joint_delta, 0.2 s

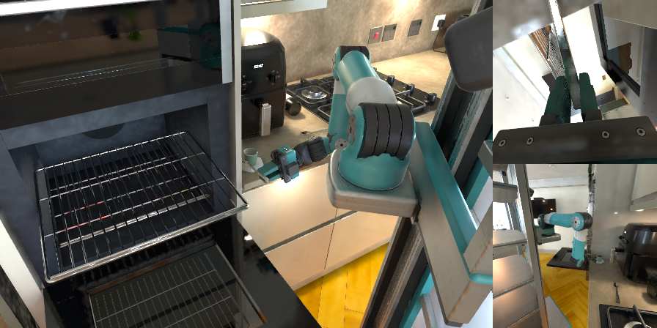R joints 83 82 115 -69 27 -16, 481 -279 61, 75 63 -17, -24 2 -97, 15. Torso joints 854. Camera 378 552 704, 15 -80 -59, -98 -19 0

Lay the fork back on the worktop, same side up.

R506460548559522459485
